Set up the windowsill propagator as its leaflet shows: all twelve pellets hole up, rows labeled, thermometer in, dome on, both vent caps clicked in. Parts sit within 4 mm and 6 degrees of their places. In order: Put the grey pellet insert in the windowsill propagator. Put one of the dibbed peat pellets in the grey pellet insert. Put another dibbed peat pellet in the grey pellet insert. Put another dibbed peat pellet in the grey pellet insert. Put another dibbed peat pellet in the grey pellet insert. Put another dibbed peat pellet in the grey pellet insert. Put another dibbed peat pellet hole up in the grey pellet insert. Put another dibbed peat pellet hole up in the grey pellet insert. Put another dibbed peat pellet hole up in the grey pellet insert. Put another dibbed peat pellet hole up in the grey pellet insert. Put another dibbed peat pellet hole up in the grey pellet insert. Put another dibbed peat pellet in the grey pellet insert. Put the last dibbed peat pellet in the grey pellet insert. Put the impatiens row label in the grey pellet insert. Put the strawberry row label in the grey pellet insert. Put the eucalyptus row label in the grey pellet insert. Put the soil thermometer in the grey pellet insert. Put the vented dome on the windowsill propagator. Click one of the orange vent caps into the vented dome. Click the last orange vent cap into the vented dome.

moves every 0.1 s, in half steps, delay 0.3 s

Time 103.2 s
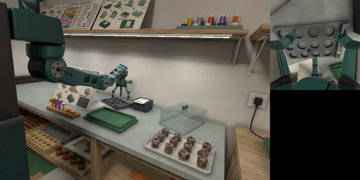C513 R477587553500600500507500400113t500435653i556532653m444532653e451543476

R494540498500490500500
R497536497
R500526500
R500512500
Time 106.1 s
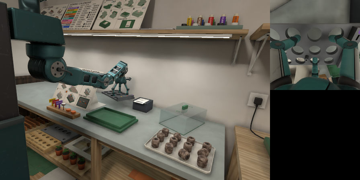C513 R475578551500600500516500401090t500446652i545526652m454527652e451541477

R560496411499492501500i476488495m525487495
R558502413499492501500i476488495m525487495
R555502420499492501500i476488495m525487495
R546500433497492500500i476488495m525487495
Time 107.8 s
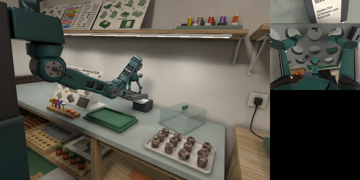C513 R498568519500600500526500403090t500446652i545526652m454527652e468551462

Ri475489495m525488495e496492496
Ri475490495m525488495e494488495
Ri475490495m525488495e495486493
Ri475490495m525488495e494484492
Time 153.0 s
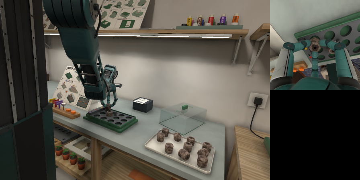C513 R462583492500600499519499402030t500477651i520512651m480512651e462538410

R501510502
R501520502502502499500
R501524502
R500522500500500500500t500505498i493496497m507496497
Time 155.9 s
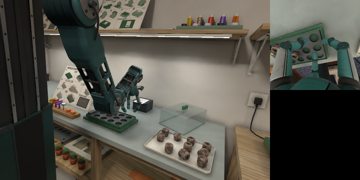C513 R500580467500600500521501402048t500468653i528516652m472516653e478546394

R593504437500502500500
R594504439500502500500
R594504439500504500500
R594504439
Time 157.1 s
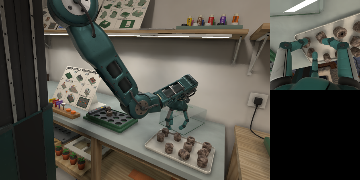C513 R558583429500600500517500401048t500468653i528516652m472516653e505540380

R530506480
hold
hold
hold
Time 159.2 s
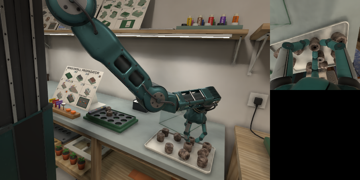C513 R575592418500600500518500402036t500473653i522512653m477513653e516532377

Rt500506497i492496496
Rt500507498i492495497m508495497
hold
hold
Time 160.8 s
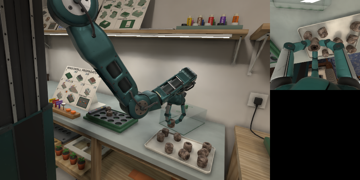C513 R552576430501600500527500404029t500476652i519511652m480512652e503541381

R398506552500482500500m507495497
R400506551501482502500m507495497
R400504551501482502500i492495496m507495496
R400506551501482502500m507495496
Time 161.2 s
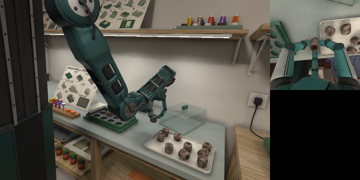C513 R528576442501600500540499408030t500476653i519511653m480512652e492546384

R399506553501482502500m507494496
R401508552501480502500t500507497i492495496m508494497
R400510551500480500500t500506497m507494497
R402510550500482500500t500507497i492495496m508494497
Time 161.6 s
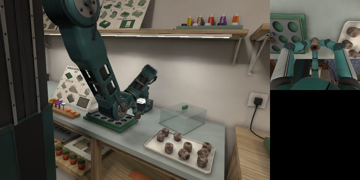C513 R507577452500600500551500414030t500476653i519511652m480512652e483548388

R409512546501484502500t500506498m507494497
R432520534501488502500t500507497i491494496m508494496
R461528520t500508497i490494496m509493496
R483522507t500509496i489493495m510492495
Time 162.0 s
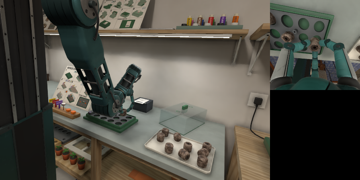C513 R487579463501600499562499422030t500476652i519511652m480512652e475547393

Rt500506498i492495497m507494497
R500500500m507494497
Rm507494497
R500500500500498500500m507494497
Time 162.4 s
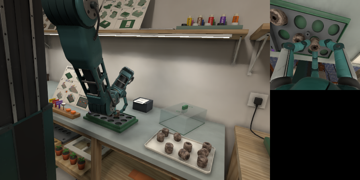C513 R479584467500600499565499424029t500476652i519511652m480512652e472547394

Rm507494497
Rm507494497
Rm507494497
R500500500m507494497
R500508500m507494497
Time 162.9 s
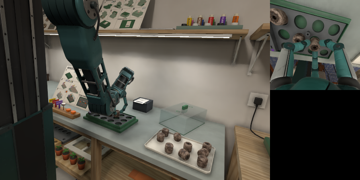C513 R479584467500600500566500425030t500476652i519511653m480512652e472547394

R499518498i492495496m507494497
R501524497i492495496m507494497
R501522497t500505498i494496497m505495498
R499514498t500502499i498499499m502498499
R500506500t500499500i501500500m499500500
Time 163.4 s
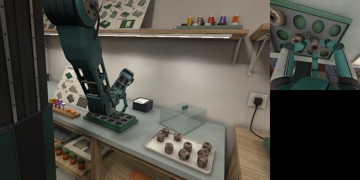C513 R479585467500600500566500425030t500476652i519511653m480512652e472548394

Rt500499500i501501500m499501500
Rt500498500i502501500m498501500
Rt500497500i502501500m498501500
Rt500496500i503502500m497502500
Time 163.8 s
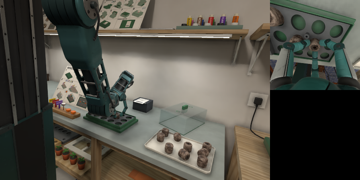C513 R479589467500600500566500425032t500475652i520512653m479512653e471548393

Rt500498500i504502500
hold
hold
hold
hold
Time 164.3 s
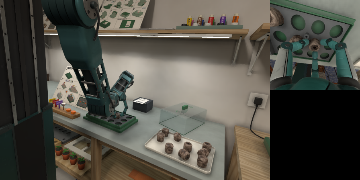C513 R479589467500600500566500425040t500471652i524514653m476514653e471548393

R500470500
R504442495500502500500t500498500i502501500m498501500
R529440479500506500500t500497500i503502500m497502500
R561458458500510500500t500497500
R584478442500516500500
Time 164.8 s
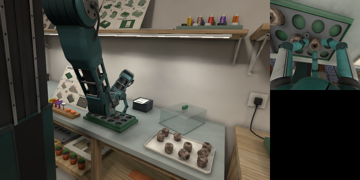C513 R479587466500600500566500425041t500471652i525515653m475514653e471548393

R592492435500518500500
R595502432498520501500
R596502433498520501500
R596500433500520500500
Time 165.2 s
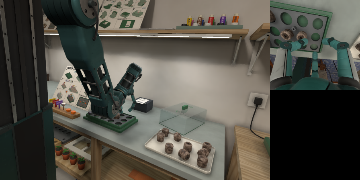C513 R492577458500600500559500419048t500468652i528516653m472516653e476548391

R597500432499520498500
R596500433499522498500
R596500433499522498500
R596500433499520498500
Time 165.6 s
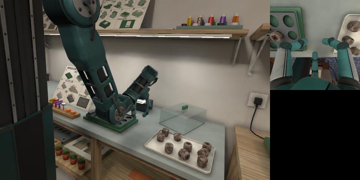C513 R512577444499600501547501412048t500468652i528516653m472516653e482550383

R596500433497520499500
R596500433498520501500
R596500433500520500500
R595500432499518498500
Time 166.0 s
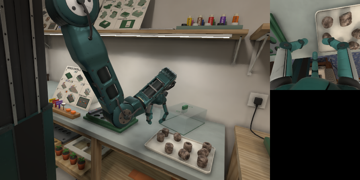C513 R532577430500600501533501406048t500468652i528516653m472516653e489549378

R595502432499516498500
R594508434499516498500
R586518441499514498500
R558534460499510498500
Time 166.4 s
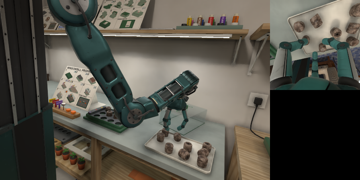C513 R549577417499600500521500402048t500468652i528516653m472516653e498546374

R526546481
R506534494
hold
hold
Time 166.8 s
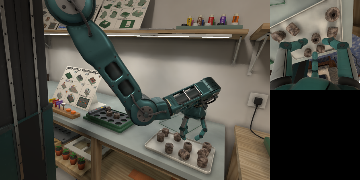C513 R566581406499600500512500401048t500468652i528516653m472516653e507541370

hold
hold
R501514502500504500500
R501526502500510500500
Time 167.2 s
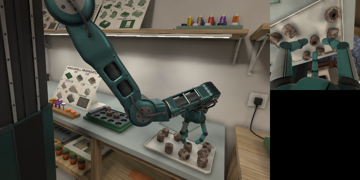C513 R567585405500600500511500401048t500468652i528516653m472516653e507542369

R498532501
R500528500500504500500
R500520500
hold
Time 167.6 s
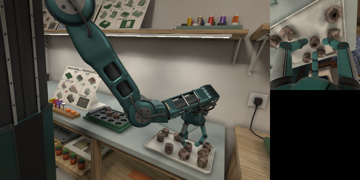C513 R567589405500600500507500400048t500468652i528516653m472516653e506542369

hold
Rt500503500i497498500m503498500
Rt500508500i492495500m505497500
Rt500505500i495497500
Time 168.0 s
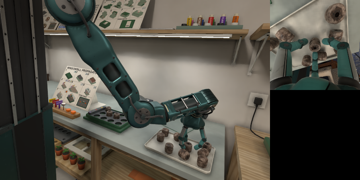C513 R567592405500600500507500400048t500468652i528516653m472516653e506543369

Rt500505500i495497500m505497500
Rt500504500i496498500m505497500
Rt500503499i496498498m504498498
Rt500506498i492495497m508496497
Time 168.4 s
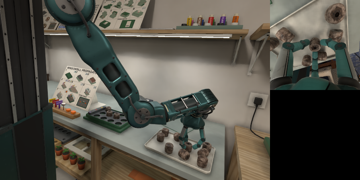C513 R567592405500600500507500400037t500474652i523513653m476514653e505543369

Rt500509496i488493494m511494494
Rm510494495
hold
hold
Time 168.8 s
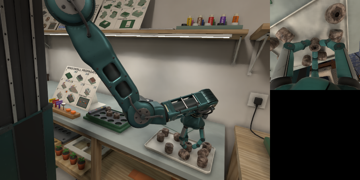C513 R567592405500600500507500400030t500477652i520512652m479512652e505543369

R492478509
R478458522
R457448541
R440448556500502500500
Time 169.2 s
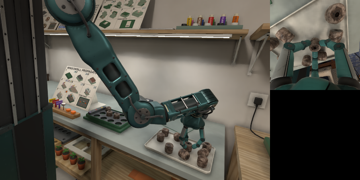C513 R567592405500600500506500400029t500477652i520511652m480512652e505543369

R430450566
R424456569
R424472572
R420488574
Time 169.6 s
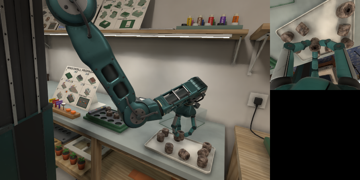C513 R557581414500600500506500400029t500477652i520511652m480512652e501545372

R419500576
R419506576
R419506576
R418508575
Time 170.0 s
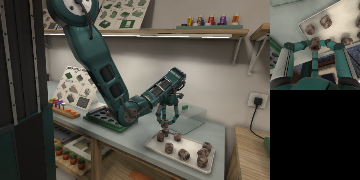C513 R541576429500600500506500400029t500477652i520511652m480512652e494547378

R418508575502498499500
R418506575
R419506576
R419506576
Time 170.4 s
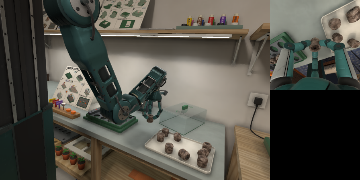C513 R524578445500600499506499400029t500477652i520511652m480512652e486549383

R423506574501502502500
R426508568
R446518550
R466526529
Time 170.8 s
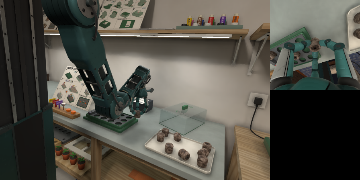C513 R507579461500600500506500400029t500477652i520511652m480512652e480548390

R486520512502502499500
hold
hold
hold
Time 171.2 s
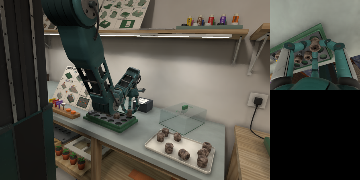C513 R497583470500600500506500400029t500477652i520511652m480512652e475546395

hold
R500510500
R500520500
R500526500
R500522500t500506498i492495497m507496498
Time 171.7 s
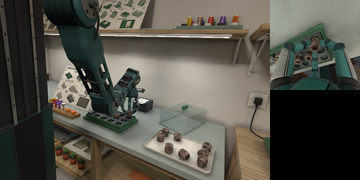C513 R497584471500600500505500400029t500477652i520511652m480512652e475547394

R500514500t500502499i497498499m502498499
Rt500499500i501500500m499500500
Rt500499500i501501500
Rt500498500i502501500m499501500
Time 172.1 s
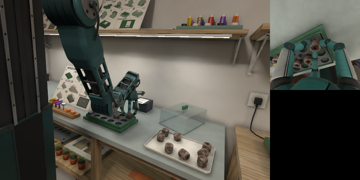C513 R497588471500600500505500400030t500477652i520511652m480512652e474547393

Rt500498500i502501500m498501500
Rt500497500m498501500
Rt500498500i502501500
Rt500498500i502501500m499501500
Ri502501500m499501500
hold
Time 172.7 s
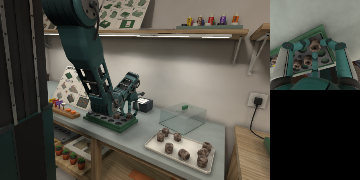C513 R497589471500600500505500400037t500473652i523513652m477513652e474547393

hold
R508478493t500497500i503502500m497502500
R520458486t500496500m496502500
R548460468501504502500i503502500
R574478448498508501500
R590492436498508501500
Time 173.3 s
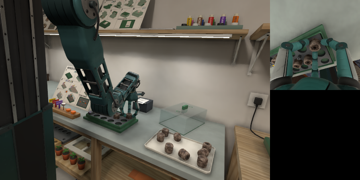C513 R498588470500600500505500400041t500471652i525514652m475514652e475547393

R593496437500508500500
R593500437500510500500
R590500436498510501500
R590498436497510499500
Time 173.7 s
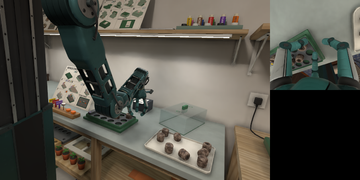C513 R511582461500600500501500400048t500468652i528516652m472516652e480548390

R591498438499510498500
R593500437499508498500
R593500437500508500500
R592502435500508500500
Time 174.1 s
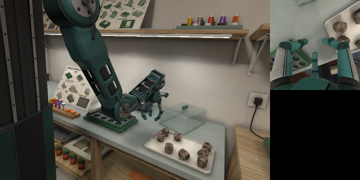C513 R530582448499600500494500400048t500468652i528516652m472516652e487547385

R590502436500508500500
R590502436499508498500
R593502437499506498500
R591504438500506500500
